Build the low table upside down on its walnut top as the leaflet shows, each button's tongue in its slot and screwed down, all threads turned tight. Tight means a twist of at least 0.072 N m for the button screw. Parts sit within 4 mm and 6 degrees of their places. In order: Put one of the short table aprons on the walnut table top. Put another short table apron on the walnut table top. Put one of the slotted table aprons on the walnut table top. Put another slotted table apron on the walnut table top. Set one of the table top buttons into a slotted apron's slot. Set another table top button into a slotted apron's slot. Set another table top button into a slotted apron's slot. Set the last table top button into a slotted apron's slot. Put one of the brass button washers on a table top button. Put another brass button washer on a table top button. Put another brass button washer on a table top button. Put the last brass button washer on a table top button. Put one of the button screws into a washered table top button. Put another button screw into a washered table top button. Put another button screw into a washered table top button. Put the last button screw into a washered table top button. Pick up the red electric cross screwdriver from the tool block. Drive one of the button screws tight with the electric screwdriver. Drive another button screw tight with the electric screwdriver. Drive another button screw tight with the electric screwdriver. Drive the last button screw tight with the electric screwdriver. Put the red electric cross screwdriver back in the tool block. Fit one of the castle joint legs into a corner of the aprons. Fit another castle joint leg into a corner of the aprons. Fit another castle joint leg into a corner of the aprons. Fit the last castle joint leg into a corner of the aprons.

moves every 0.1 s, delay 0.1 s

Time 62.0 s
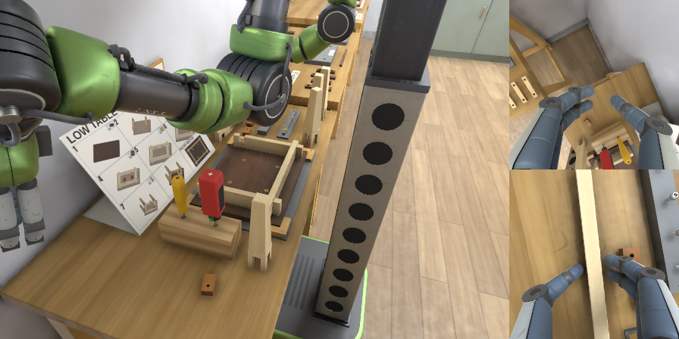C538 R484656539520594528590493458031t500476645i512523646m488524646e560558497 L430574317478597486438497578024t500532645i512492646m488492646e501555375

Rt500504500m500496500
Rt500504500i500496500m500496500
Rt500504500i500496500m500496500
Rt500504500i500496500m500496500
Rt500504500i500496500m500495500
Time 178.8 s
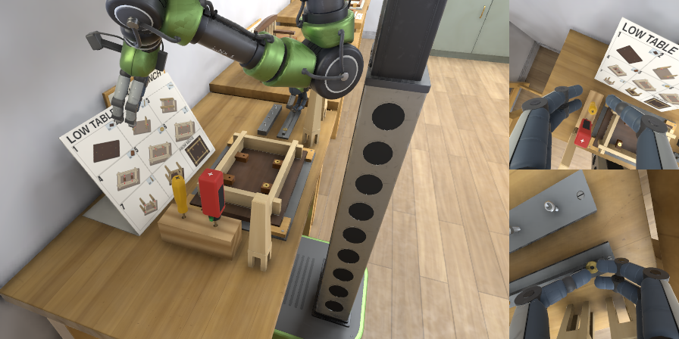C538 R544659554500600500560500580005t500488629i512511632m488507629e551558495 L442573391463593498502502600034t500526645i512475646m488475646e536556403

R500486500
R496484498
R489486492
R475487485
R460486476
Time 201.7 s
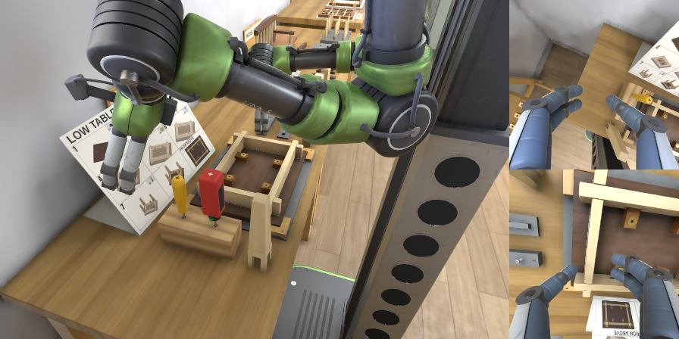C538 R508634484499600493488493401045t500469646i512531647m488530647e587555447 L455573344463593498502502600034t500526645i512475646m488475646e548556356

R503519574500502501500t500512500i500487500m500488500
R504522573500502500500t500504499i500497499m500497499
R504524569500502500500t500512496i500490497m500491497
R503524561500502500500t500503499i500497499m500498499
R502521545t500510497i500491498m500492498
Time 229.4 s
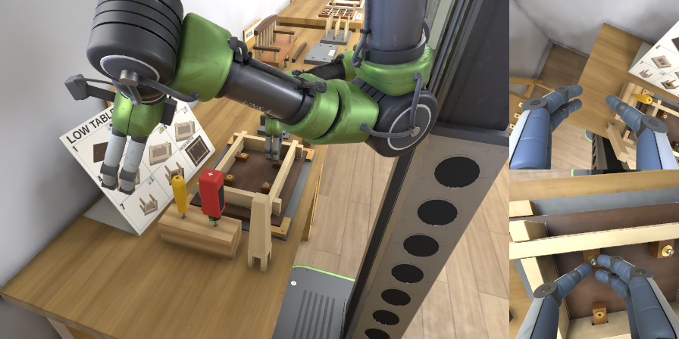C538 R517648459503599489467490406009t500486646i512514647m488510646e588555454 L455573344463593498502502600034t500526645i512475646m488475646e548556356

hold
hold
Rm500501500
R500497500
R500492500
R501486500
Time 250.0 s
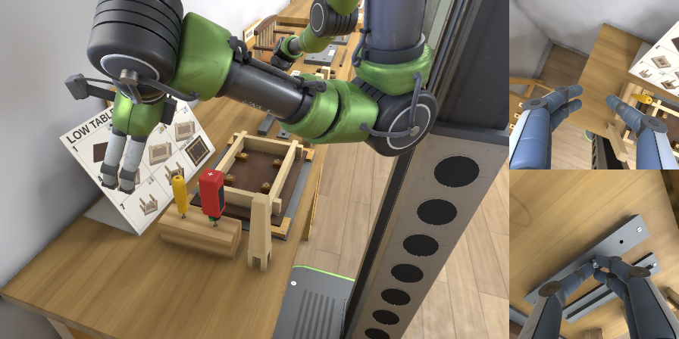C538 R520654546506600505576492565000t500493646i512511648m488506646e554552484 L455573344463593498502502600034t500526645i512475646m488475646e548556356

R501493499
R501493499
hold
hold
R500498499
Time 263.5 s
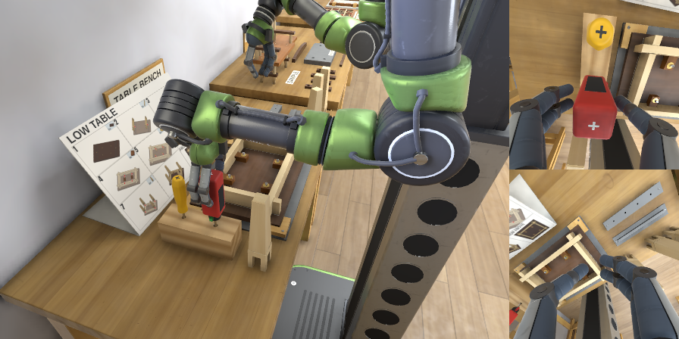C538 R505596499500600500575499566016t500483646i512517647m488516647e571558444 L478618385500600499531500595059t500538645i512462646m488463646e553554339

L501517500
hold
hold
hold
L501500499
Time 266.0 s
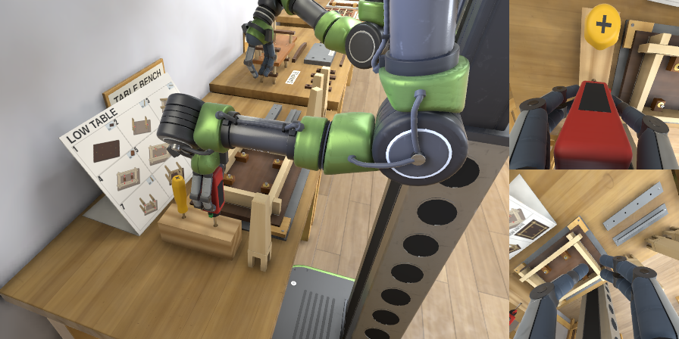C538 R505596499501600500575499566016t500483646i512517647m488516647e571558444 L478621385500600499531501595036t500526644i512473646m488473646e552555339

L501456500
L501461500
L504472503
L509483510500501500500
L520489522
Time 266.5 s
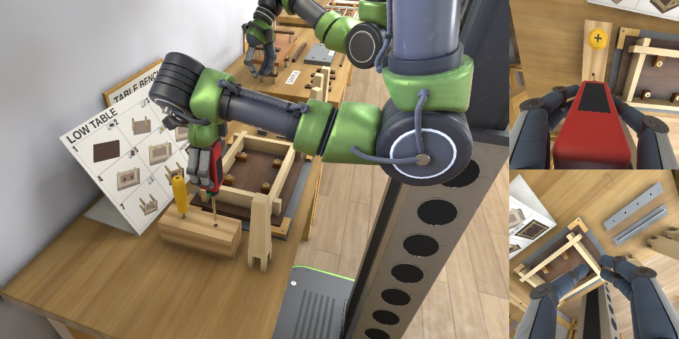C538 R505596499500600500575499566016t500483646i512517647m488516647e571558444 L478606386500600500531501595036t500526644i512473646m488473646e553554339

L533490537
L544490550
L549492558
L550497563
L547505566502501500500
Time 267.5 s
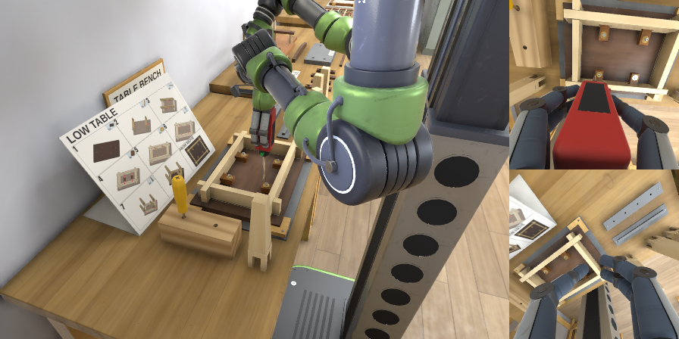C538 R505596499501600500575499566016t500483646i512517647m488516647e571558444 L508610427499600499533501594036t500526644i512473646m488473646e536556330

hold
L501502501
hold
hold
hold
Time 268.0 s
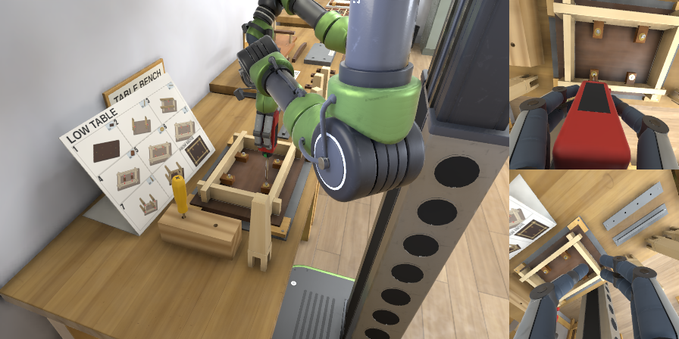C538 R505596499500600500575499566016t500483646i512517647m488516647e571558444 L510613429500600500533500594036t500526644i512473646m488473646e534557332

hold
L501498499
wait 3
L501500498
L501502498
hold
hold
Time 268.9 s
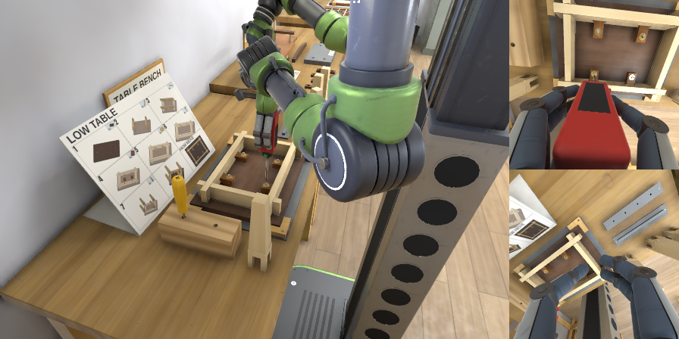C538 R505596499500600500575499566016t500483646i512517647m488516647e571558444 L510613429500600500533500594036t500526644i512473646m488473646e534556331

L501501499
L501502499
L501503499
L501502499
hold
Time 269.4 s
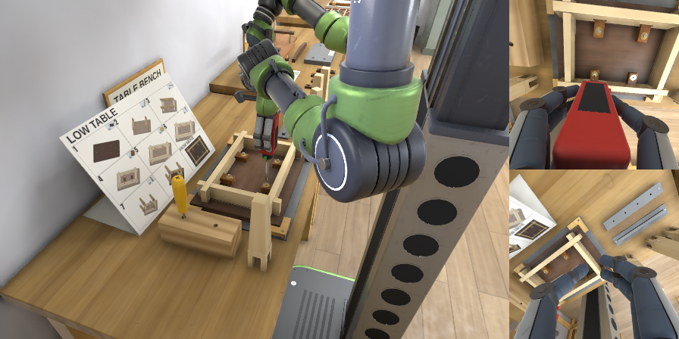C538 R505596499500600500575499566016t500483646i512517647m488516647e571558444 L510614429500600500533500594036t500526644i512473646m488473646e534556331

L500500499
hold
hold
hold
L501501499500501500500
L501503499
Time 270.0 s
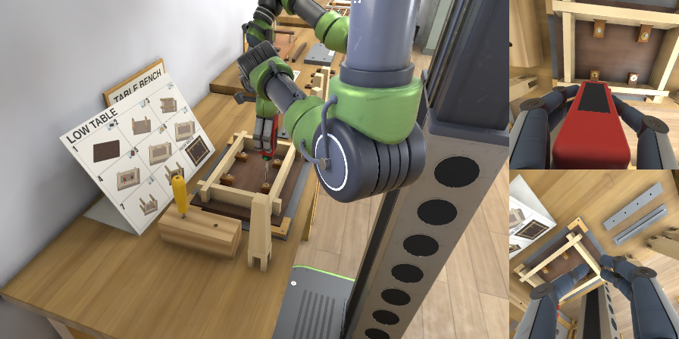C538 R505596499500600500575499566016t500483646i512517647m488516647e571558444 L510615429500600500533500594036t500526644i512473646m488473646e534556331

L501505499
L501505499500501500500
L501505499
L501505499499501500500
L501505498499501500500
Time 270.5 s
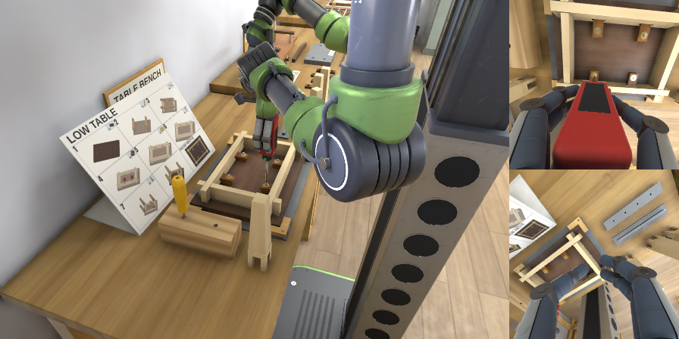C538 R506596499500600500575499566016t500483646i512517647m488516647e571558444 L510615429500600501534499594036t500526644i512473646m488473646e534556332

L501505498t500478492i500521493m500521493
L501505498500502500500
hold
L501505498
hold
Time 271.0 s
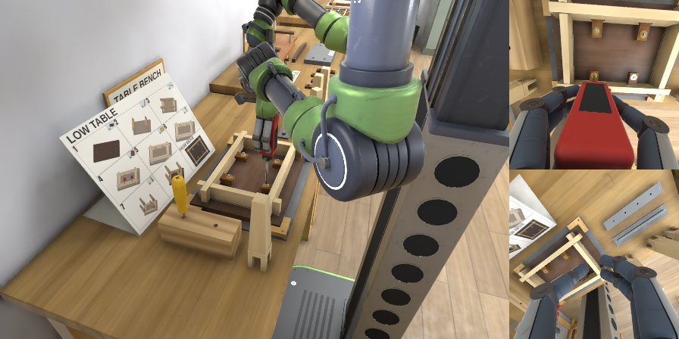C538 R506596499500600500575499566016t500483646i512517647m488516647e571558444 L510616429499600501536500593036t500526644i512473646m488473646e534557332

L501505498499501500500
hold
hold
L501505498500501500500
L501505498500502500500
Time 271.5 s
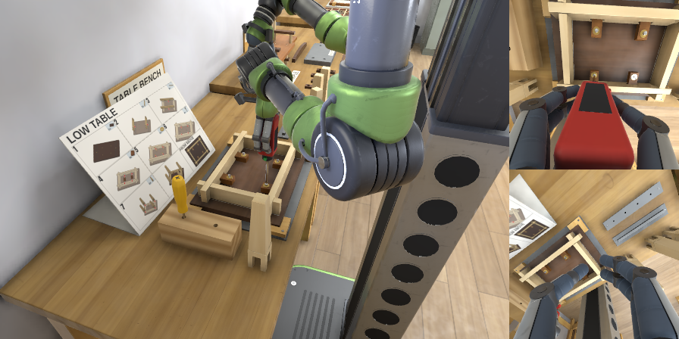C538 R506596499500600500575499566016t500483646i512517647m488516647e571558444 L510616429499600500537500593036t500526644i512473646m488473646e534557332

hold
hold
hold
L501505498500501499500
hold
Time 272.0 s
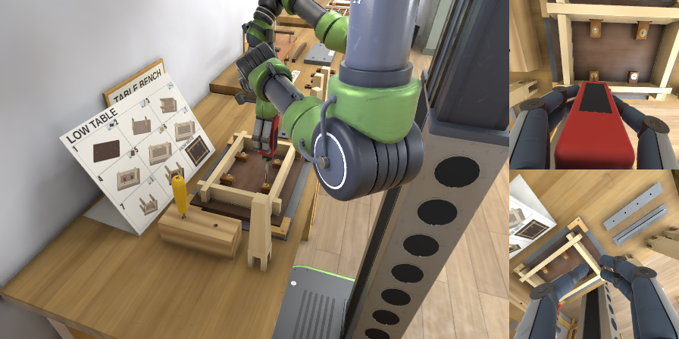C538 R506596499500600500575499566016t500483646i512517647m488516647e571558444 L510616429499600500538500592036t500526644i512473646m488473646e534557332

L501505497499502500500
hold
hold
L501504498500501500500
hold
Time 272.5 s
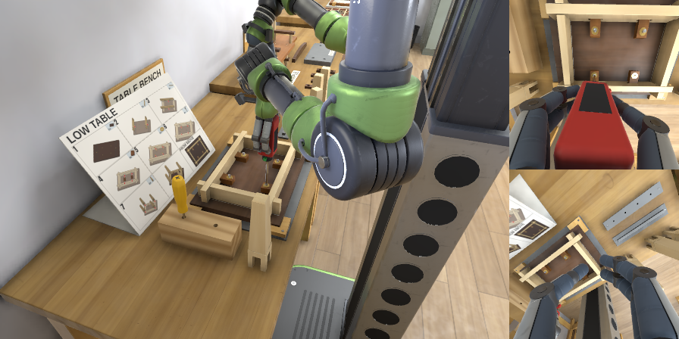C538 R506596499500600500575499566016t500483646i512517647m488516647e571558444 L510616429499600500540500592036t500526644i512473646m488473646e534557333

L501504498500501500500
hold
L501504498499501500500
hold
L501505498499502500500
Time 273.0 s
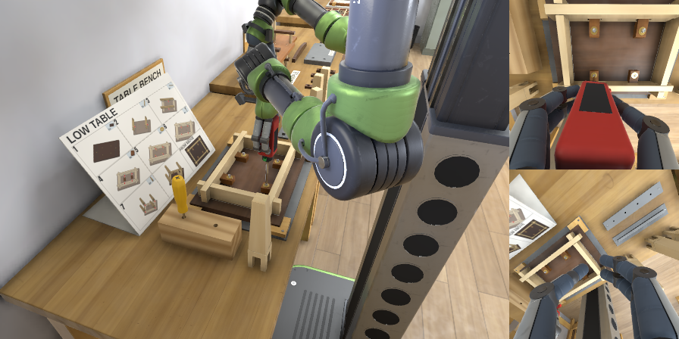C538 R506596499500600500575499566016t500483646i512517647m488516647e571558444 L510616429499600500541500591036t500526644i512473646m488473646e534557333

hold
hold
L501504497500501500500
hold
L501504498500501500500
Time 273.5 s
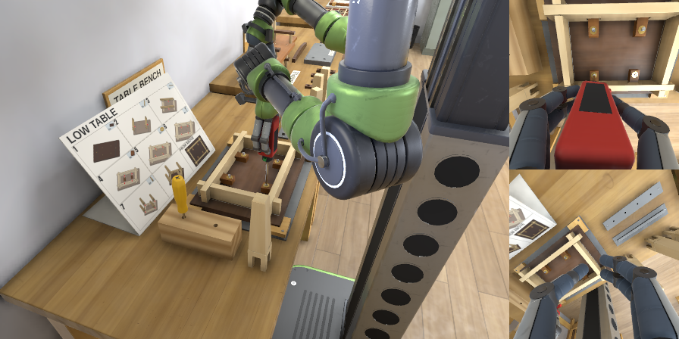C538 R506596499500600500575499566016t500483646i512517647m488516647e571558444 L510616429499600500543500590036t500526644i512473646m488473646e534557333

hold
L501505498499502500500
L500499499500500500500
hold
L501499500
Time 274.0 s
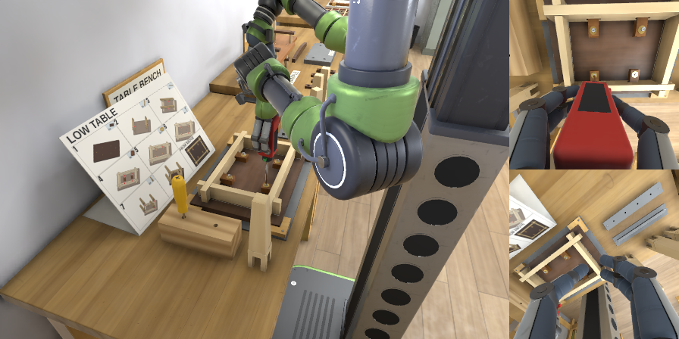C538 R505596499500600500575499566016t500483646i512517647m488516647e571558444 L510616429500600500543500591036t500526644i512473646m488474646e534557333

hold
hold
hold
hold
hold
L501499499500496500500
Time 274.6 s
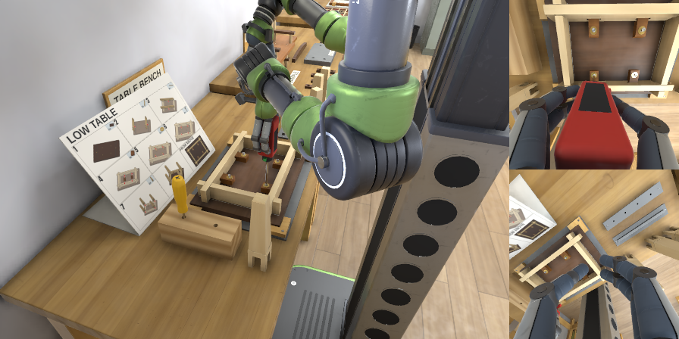C538 R505596499500600500575499566016t500483646i512517647m488516647e571558444 L510616429500600500542500591036t500526644i512473646m488473646e534557333

L501498499500492500500
L501497499500490500500
L501496499500492500500
L500491500
L501487501
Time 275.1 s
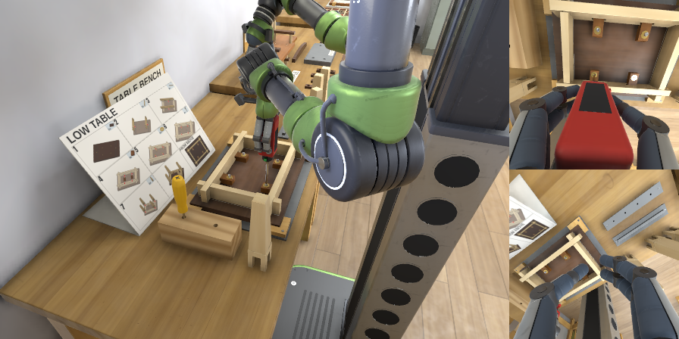C538 R505596499500600500575499566016t500483646i512517647m488516647e571558444 L510616429500600500533500594036t500526644i512473646m488473646e534557332

L503488506
L506491514
L511493529
L515493542499501500500
L518492552
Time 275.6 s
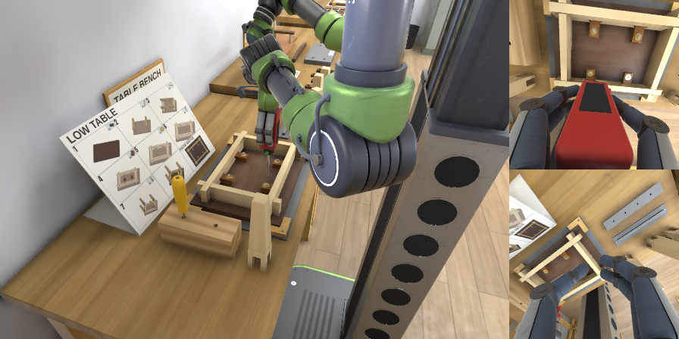C538 R505596499500600500575499566016t500483646i512517647m488516647e571558444 L511612433500600500532500595036t500526644i512473646m488473646e532557335

L520493555499502500500
L519496549
L516500539499501500500
L510503524
L505504512
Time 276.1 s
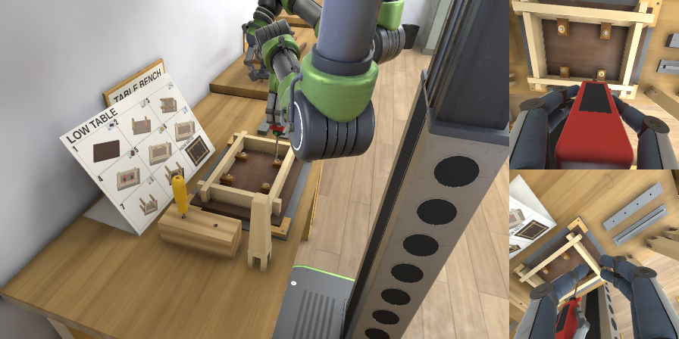C538 R505596500501600500575499566016t500483646i512517647m488516647e571558444 L518611455499600498534502594036t500526644i512473646m488473646e527558354

L502503503
L501501500
hold
hold
hold
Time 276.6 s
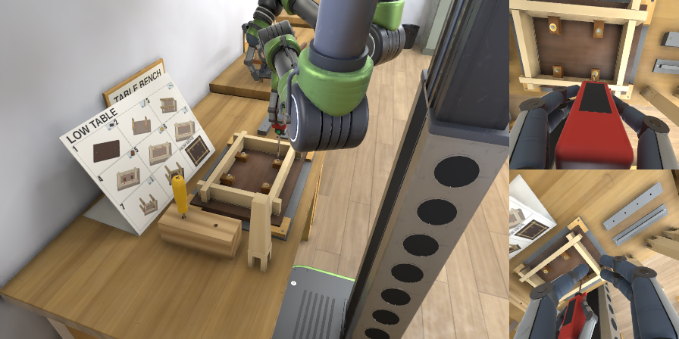C538 R505596499500600500575499566016t500483646i512517647m488516647e571558444 L520612458499600498534502594036t500526644i512473646m488473646e527558357

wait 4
L501498498
hold
hold
hold
L501501500
L501503501
hold
L501501500
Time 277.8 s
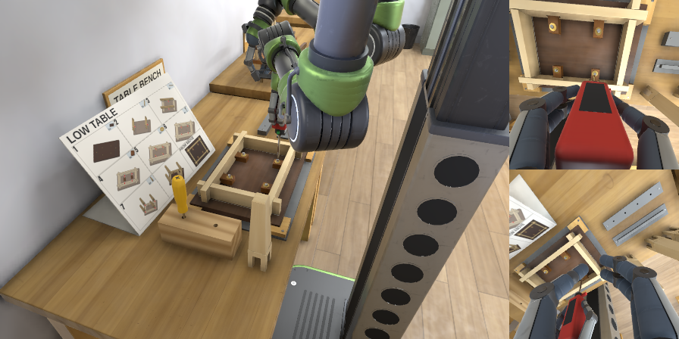C538 R505596499500600500575499566016t500483646i512517647m488516647e571558444 L520613458499600498534502594036t500526644i512473646m488473646e527558357

L500501499
L500502499
L500503498
L501503499
hold
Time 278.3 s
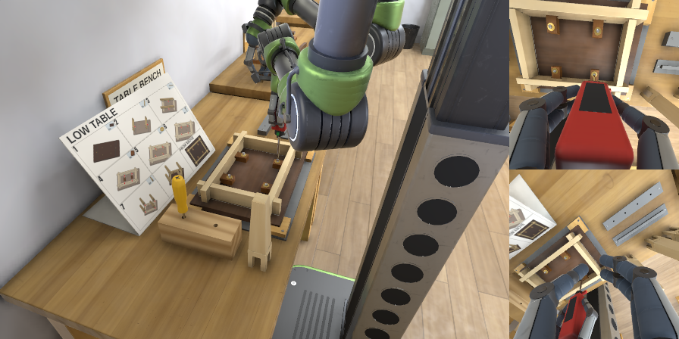C538 R505596499500600500575500566016t500483646i512517647m488516647e571558444 L520614458499600498534502594036t500526644i512473646m488473646e527558358

L501500499
hold
hold
L501501498
L501504498500501500500
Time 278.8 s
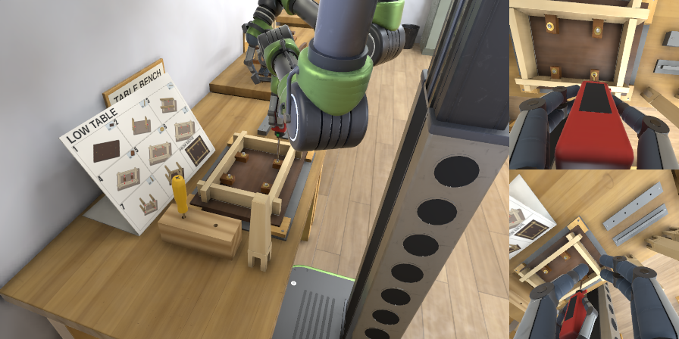C538 R505596499500600500575500566016t500483646i512517647m488516647e571558444 L520615459499600498534502594036t500526644i512473646m488473646e527558358

L501505498
L501506498500501500500
L501506498500501500500
hold
L500506498500501500500
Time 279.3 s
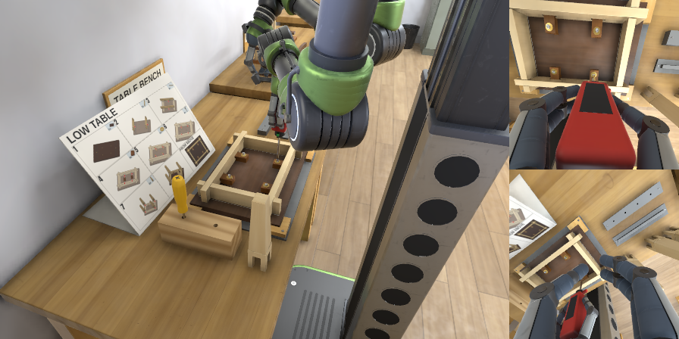C538 R506596499500600500575499566016t500483646i512517647m488516647e571558444 L520615459499600498535502594036t500526644i512473645m488473646e527558358

hold
L500506497500501500500
L501506497
L501506497499502500500
hold
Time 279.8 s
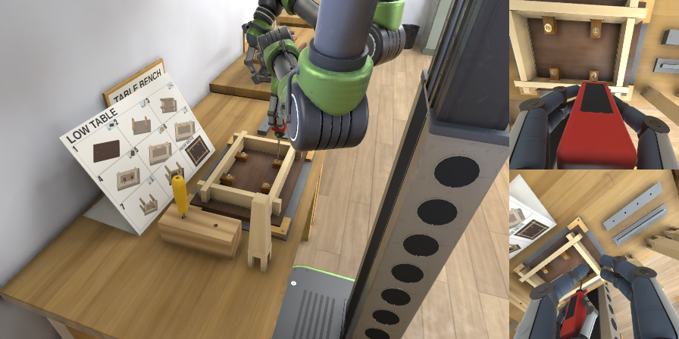C538 R506596499500600500575499566016t500483646i512517647m488516647e571558444 L520615459499600499536502593036t500526644i512474645m488474645e527558358

hold
L500506497500501500500
hold
L500506497500501500500
hold
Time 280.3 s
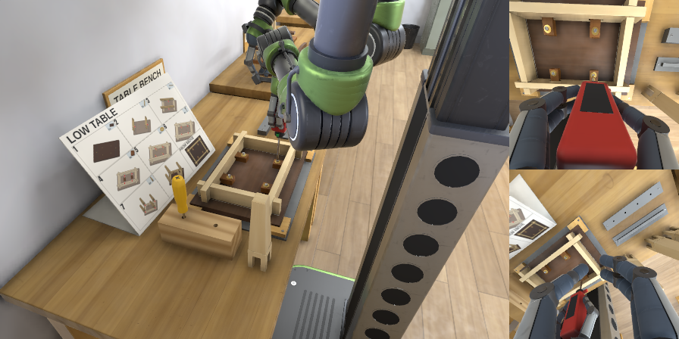C538 R506596499500600500575500566016t500483646i512517647m488516647e571558444 L520616459499600499538502593036t500526644i512474645m488474645e526558358

L501506497499501499500
hold
L501506497500501500500
L500506497500502500500
hold
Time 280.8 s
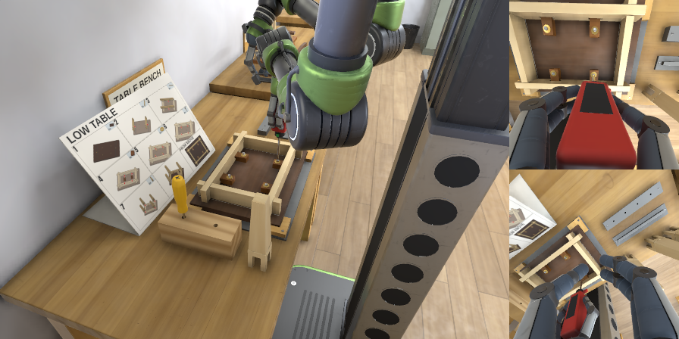C538 R506596499500600500575499566016t500483646i512517647m488516647e571558444 L520616459499600498539502592036t500526644i512474645m488474645e526558358

hold
hold
L501505498500501500500
hold
hold
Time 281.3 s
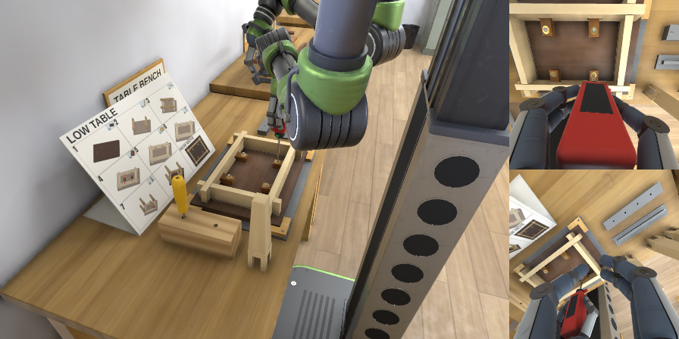C538 R506596499500600500575499566016t500483646i512517647m488516647e571558444 L520616459499600499540502591036t500526644i512474645m488474645e526558358

L500505498499501500500
hold
L500505498500502500500
hold
hold
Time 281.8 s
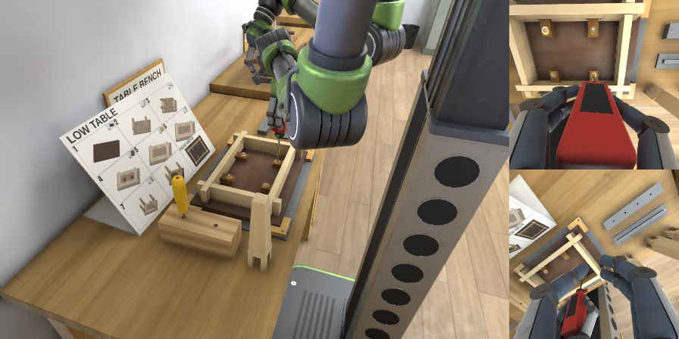C538 R506596499500600500575499566016t500483646i512517647m488516647e571558444 L520616459499600498542502591036t500526644i512474645m488474645e526558359

L500505497500501500500
hold
hold
L501505497499501500500
hold
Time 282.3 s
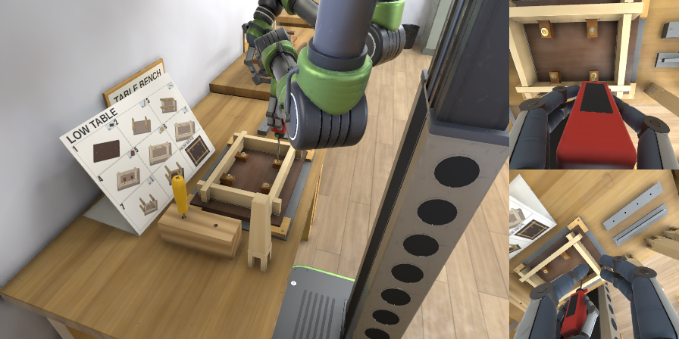C538 R506596499500600500575499566016t500483646i512517647m488516647e571558444 L520616459499600499543502590036t500526644i512474645m488474645e526558358

L500505498500502500500
L500499500500500500500
hold
hold
hold
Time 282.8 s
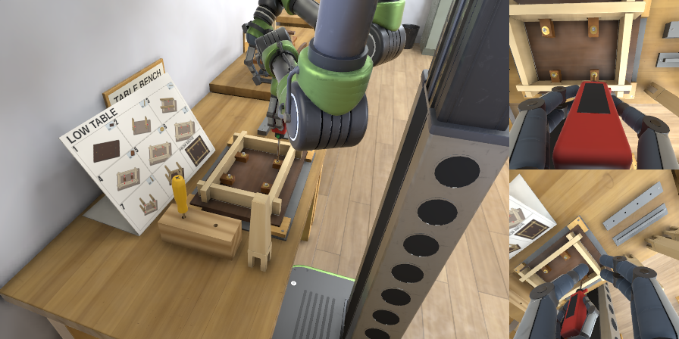C538 R506596499500600500575499566016t500483646i512517647m488516647e571558444 L520616458499600498542502591036t500526644i512473646m488474646e526558358

hold
R501494500501500501500 L500499499501497500500
R502487501502499503500 L500498499501492500500
R505475504505498507500 L501497499500491501500
R508464508509497510500 L501495499500493500500
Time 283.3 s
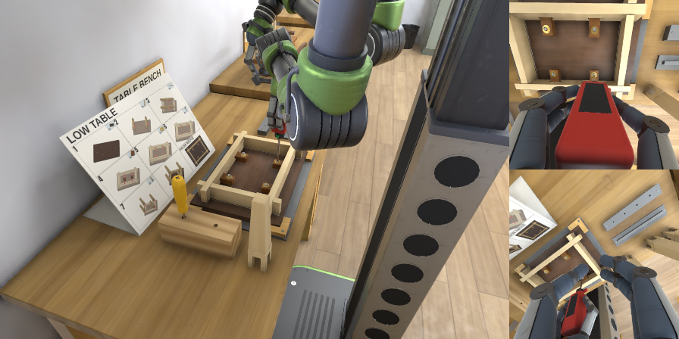C538 R506594500499600501575500566016t500483646i512517647m488516647e571558444 L520616459499600498538502592036t500526644i512473646m488473646e526558358

R511456511513496514500 L501490499
R512454512514495515500 L499487499
R510461510512496513500 L492487502
R507471508509497510500 L480490505
R504484504 L461492512
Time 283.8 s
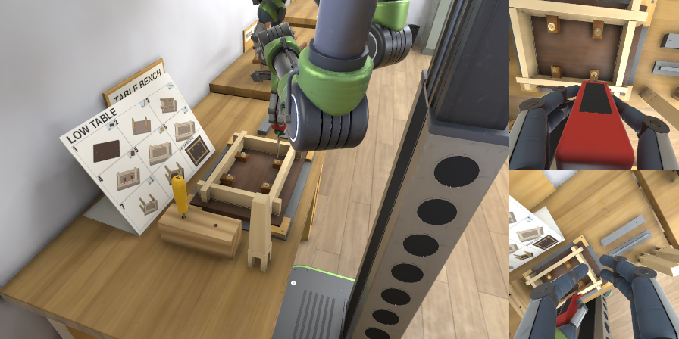C538 R509578505481597516571502570016t500483646i512517647m488516647e572557439 L519613459499600498532502595036t500526644i512473646m488473646e526558358

R502493502 L445492517501501500500
L439494519
L444497516501502500500
L461501511
L478503506
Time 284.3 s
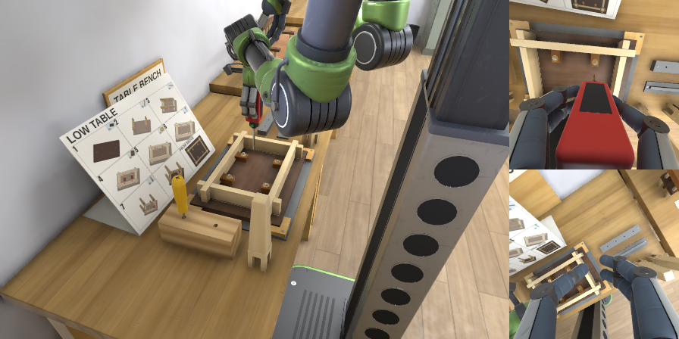C538 R509574506476595520570503571016t500483646i512517647m488516647e572557438 L498611465500600499533501594036t500526644i512473646m488473646e521556368

L491503501
hold
hold
hold
hold
